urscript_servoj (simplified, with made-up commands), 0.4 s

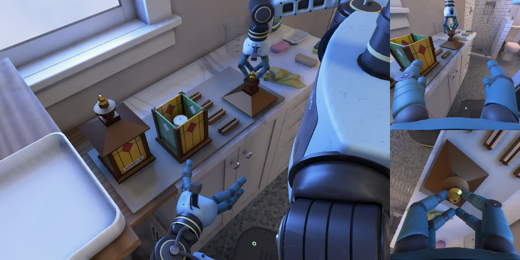R joints 93 107 -106 130 81 -81 13, 303 -415 126, 0 0 -100, 99 17 0, 19, tips 18 -17 130, 19 17 131, -19 7 127, -19 -6 127. L joints -26 4 6 131 -97 96 -166, 274 54 151, -1 -97 -24, -100 1 0, 112, tips 19 66 131, 19 -66 131, -19 -66 131, -19 66 131. Torso joints 791. Base. Camera 152 367 700, 30 -59 -74, -92 -40 -6
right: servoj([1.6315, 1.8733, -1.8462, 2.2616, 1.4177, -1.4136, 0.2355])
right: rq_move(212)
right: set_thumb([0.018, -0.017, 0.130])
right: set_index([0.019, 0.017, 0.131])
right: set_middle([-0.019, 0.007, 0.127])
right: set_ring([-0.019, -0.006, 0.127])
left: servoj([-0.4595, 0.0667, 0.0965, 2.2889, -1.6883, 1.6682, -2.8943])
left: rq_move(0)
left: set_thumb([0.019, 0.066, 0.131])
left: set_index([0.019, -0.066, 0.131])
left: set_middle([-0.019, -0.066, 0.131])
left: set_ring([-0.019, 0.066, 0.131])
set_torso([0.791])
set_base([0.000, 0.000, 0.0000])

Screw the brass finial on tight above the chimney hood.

right: servoj([1.6536, 1.9378, -1.8769, 2.3318, 1.3897, -1.4233, 1.3040])
right: rq_move(246)
right: set_thumb([0.019, -0.007, 0.127])
right: set_index([0.019, 0.001, 0.124])
right: set_middle([-0.019, 0.003, 0.125])
right: set_ring([-0.019, -0.002, 0.125])
